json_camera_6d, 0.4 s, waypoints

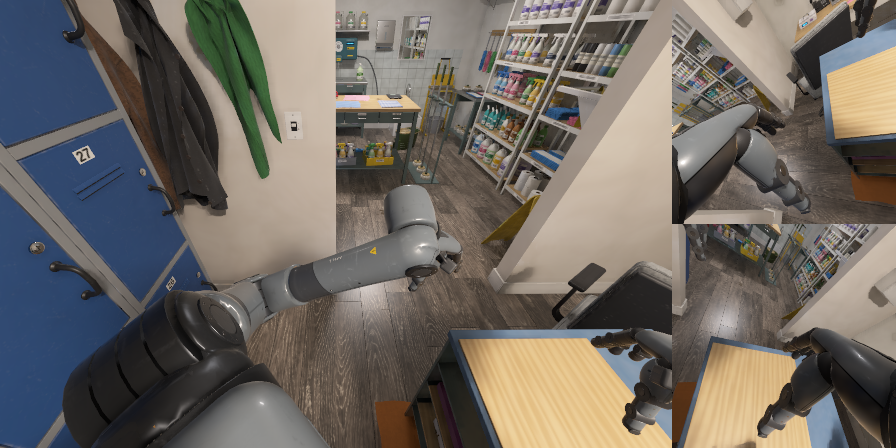R 430 235 364, 0 79 62, 49 -54 69, 96, tips 17 -13 122, 29 106 123, 6 107 125, -18 107 121. L 214 110 526, 1 78 62, -86 32 -39, 96, tips 17 13 122, 29 -106 123, 6 -107 125, -18 -107 121. Base. Head 44 38. Camera 663, 0 -78 -62
{"right": {"position": [0.430, 0.235, 0.364], "rotation": [-0.872, -0.299, 0.387, 0.489, -0.539, 0.685], "gripper": 0.096, "thumb": [0.017, -0.013, 0.122], "index": [0.029, 0.106, 0.123], "middle": [0.006, 0.107, 0.125], "ring": [-0.018, 0.107, 0.121]}, "left": {"position": [0.214, 0.110, 0.526], "rotation": [0.503, 0.532, -0.681, -0.864, 0.318, -0.390], "gripper": 0.096, "thumb": [0.017, 0.013, 0.122], "index": [0.029, -0.106, 0.123], "middle": [0.006, -0.107, 0.125], "ring": [-0.018, -0.107, 0.121]}, "base": [0.000, 0.000, 0.000], "head": [0.766, 0.667]}

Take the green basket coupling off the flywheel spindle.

{"right": {"position": [0.428, 0.235, 0.362], "rotation": [-0.872, -0.299, 0.388, 0.489, -0.541, 0.684], "gripper": 0.096, "thumb": [0.017, -0.013, 0.122], "index": [0.029, 0.106, 0.124], "middle": [0.006, 0.107, 0.125], "ring": [-0.018, 0.107, 0.121]}, "left": {"position": [0.212, 0.111, 0.524], "rotation": [0.503, 0.532, -0.681, -0.864, 0.320, -0.389], "gripper": 0.096, "thumb": [0.017, 0.013, 0.122], "index": [0.029, -0.106, 0.123], "middle": [0.006, -0.107, 0.125], "ring": [-0.018, -0.107, 0.121]}, "base": [0.050, 0.000, -0.016], "head": [0.766, 0.667]}
